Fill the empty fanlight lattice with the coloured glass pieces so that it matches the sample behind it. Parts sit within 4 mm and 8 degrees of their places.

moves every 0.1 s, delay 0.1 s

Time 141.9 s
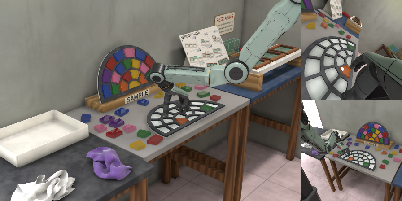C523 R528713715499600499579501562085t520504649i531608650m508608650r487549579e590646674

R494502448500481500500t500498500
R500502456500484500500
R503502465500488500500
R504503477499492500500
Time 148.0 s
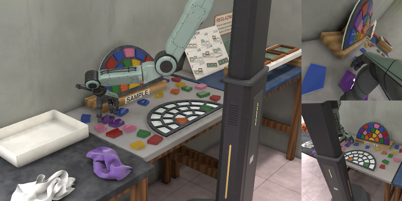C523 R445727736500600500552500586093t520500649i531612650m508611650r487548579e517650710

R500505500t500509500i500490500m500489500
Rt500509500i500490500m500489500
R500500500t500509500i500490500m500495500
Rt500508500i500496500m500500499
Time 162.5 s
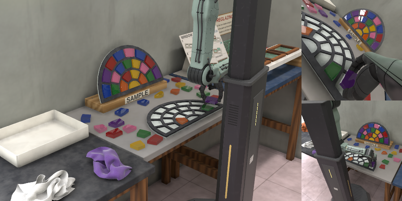C523 R583722783504600506410501544063t519514649i531595650m508598650r487552567e556660705

R501507498
R500509499
R500508500
R500505500
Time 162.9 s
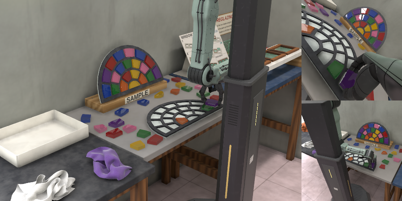C523 R584725782504600504410502544063t519514649i531595650m508598650r487552567e556660705

R499502499498500501500
R499501499496500502500
R500501500495500503500
R501500502495500503500
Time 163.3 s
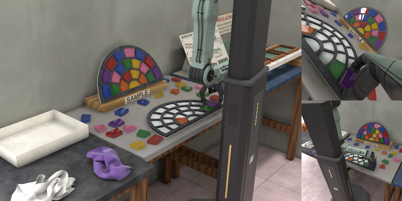C523 R584726782502600501410502544063t519514649i531595650m508597650r487552567e557660706

hold
R500499501499500500500
hold
hold
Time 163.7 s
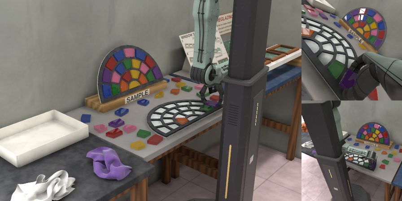C523 R584726782500600497410501544063t519514649i531595650m508597650r487552567e559660709

R499501499t500512499i500496500m500494499
R499502498t500504500i500498500m500498500
Rt500499500i500501500m500501500
R499500498
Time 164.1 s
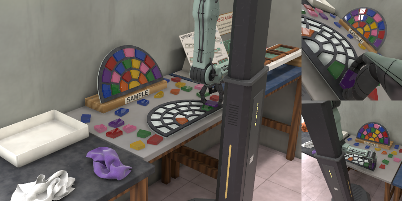C523 R584726782500600497410501544065t519513649i531595650m508597650r487552567e559660708

R499496499499500500500i500501500m500502500
R500491500t500499500i500501500
R500486501t500497500i500506500m500504500r500498505
R499484501500499500500t500494500i500509500m500507500r500498506
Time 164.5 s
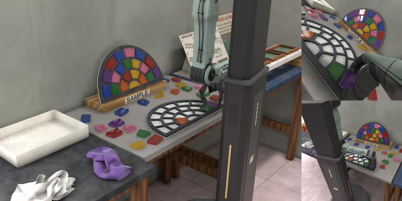C523 R583724781500600496410501544067t519512649i531596650m508599650r487552567e559660708

R491485504500495500500t500491500i500511500m500510500r500499506
R482487510500490500500t500489500i500511500m500511500r500499507
R472491516500484500500t500489500i500511500m500511500r500499506
R464494520500479501500t500489500i500510500m500511500r500498505
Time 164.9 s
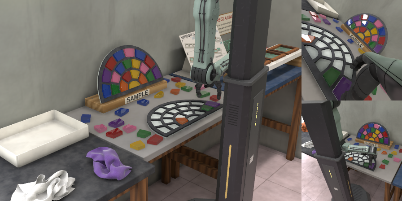C523 R578717784501600497406502534090t519501649i531610650m508611650r487550576e560660709

R459496522501477501500t500494500i500507500m500507500
R456497523501476501500
R455498524501475502500
R454499525501474502500
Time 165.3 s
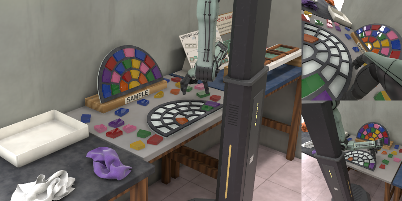C523 R560716795502600497400502499107t519493649i531619650m508620650r487548579e564660718

R454500525500474502500
R454501525500474502500
R454502525501474502500
R453502525501474502500
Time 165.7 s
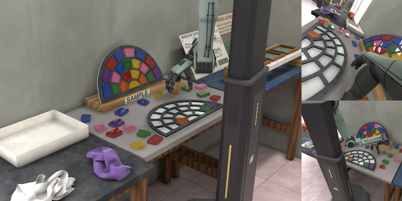C523 R540716806502600498409501459107t519493649i531619650m508620650r487548579e563657736

R456503523501475502500
R460504522501477501500
R464504520500480501500
R469504517500483501500
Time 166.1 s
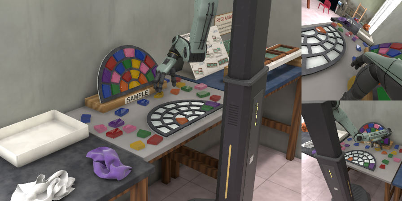C523 R521718816502600500430501429107t519493649i531619650m508620650r487548579e555650756

R476505512501487501500
R484506509501491501500
R491505505500494501500
R496503502
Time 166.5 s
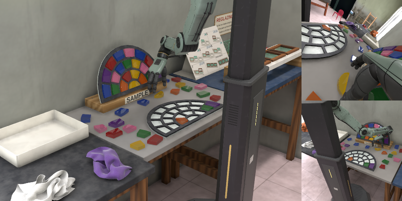C523 R511721822501600499444500417107t519493649i531619650m508620650r487548579e546640770

R499502501
hold
R500500500
hold
hold
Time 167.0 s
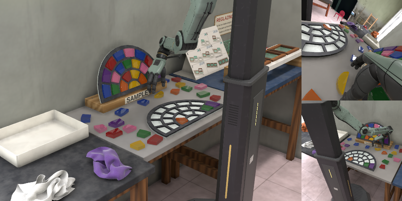C523 R511721822500600500445500416107t519493649i531619650m508620650r487548579e545639772

R501511500t500502500i500497500m500496500
R501522501t500506500i500494500m500493500
R501519501t500509500i500491500m500490500
R500510501t500510500i500490500m500490500
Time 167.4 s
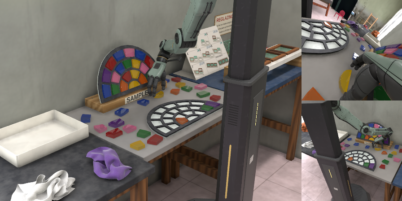C523 R511728822500600499445500416094t519499649i531613650m508613650r487548579e544636776

R500505499t500509500i500490500m500489500
R500501499t500509500i500490500m500490500
Rt500508500i500496500m500495500
Rt500497500i500501500m501500500
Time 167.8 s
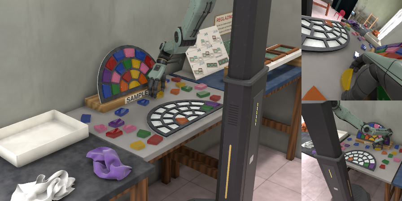C523 R511729822500600500445500416076t519508649i531603650m508601650r487548579e544635776

Rt501502500i499498500m500499500r500501499
R500497500t501507500i499494500m500496500r500500497
R500493500t501513500i499493500m500494499r500500496
R500486500
